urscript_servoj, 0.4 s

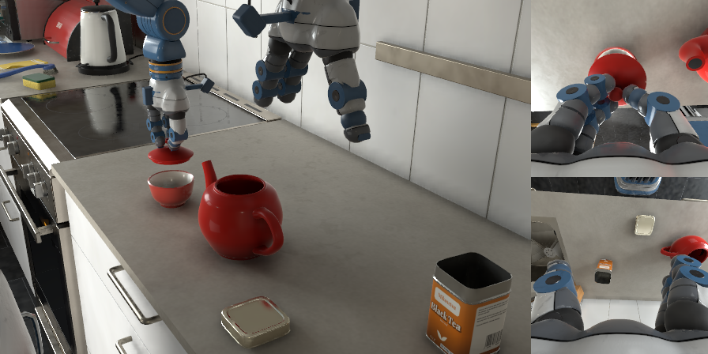R joints -21 20 -12 90 -16 75 -75, 466 -166 346, 0 0 -100, 0 100 0, 115, tips 0 -72 116, 15 70 117, -15 70 117. L joints 9 39 -12 84 -14 52 80, 521 353 138, 0 0 -100, 0 -100 0, 6, tips 0 15 115, 16 -14 117, -16 -13 116. Torso joints 296. Camera 107 -660 528, 48 78 -40, 85 -52 0
servoj([-0.3703, 0.3419, -0.2055, 1.5743, -0.2862, 1.3058, -1.3103]) # right
rq_move(0) # right
set_thumb([0.000, -0.072, 0.116]) # right
set_index([0.015, 0.070, 0.117]) # right
set_middle([-0.015, 0.070, 0.117]) # right
servoj([0.1597, 0.6808, -0.2135, 1.4708, -0.2527, 0.9041, 1.3990]) # left
rq_move(243) # left
set_thumb([0.000, 0.015, 0.115]) # left
set_index([0.016, -0.014, 0.117]) # left
set_middle([-0.016, -0.013, 0.116]) # left
set_torso([0.296])

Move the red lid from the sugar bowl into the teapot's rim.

servoj([-0.3704, 0.3430, -0.2055, 1.5752, -0.2863, 1.3041, -1.3097]) # right
servoj([0.0077, 0.6225, -0.1888, 1.4985, -0.3103, 0.9869, 1.5788]) # left
rq_move(255) # left
set_thumb([0.000, 0.011, 0.113]) # left
set_index([0.011, -0.009, 0.114]) # left
set_middle([-0.012, -0.010, 0.115]) # left
